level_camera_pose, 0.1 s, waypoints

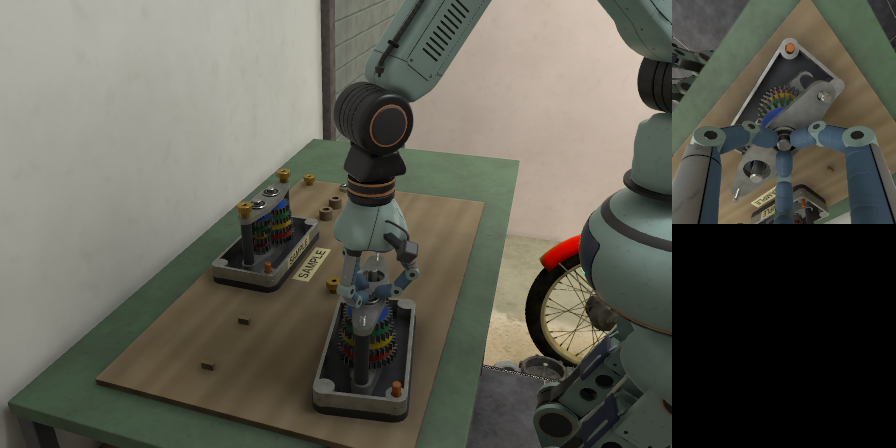R 41 454 674, 0 100 0, -100 0 7, 16, tips 0 -16 132, 14 8 132, -13 8 131. Base. Camera 1353, 0 45 89, 100 1 0
R510613418500600500400500507016t500500500i500500500m500500500 B500500500

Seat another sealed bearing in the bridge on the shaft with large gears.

R511617419500600500400500507021t500499501i502502503m498500502
